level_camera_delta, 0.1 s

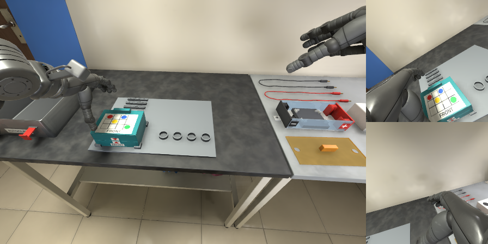R 228 125 314, -55 67 50, 58 -13 81, 96, tips 15 -12 123, 21 106 124, 4 106 125, -13 107 122, -28 104 102. L -223 296 351, 16 98 10, -6 11 -99, 96, tips 15 25 116, 21 -118 117, 4 -118 118, -12 -119 114, -28 -116 93. Camera 437, 0 71 70, 100 0 0

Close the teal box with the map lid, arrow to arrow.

R500500500 L475465482500500500500t500500500i500499499m500500500r500500500l500501501
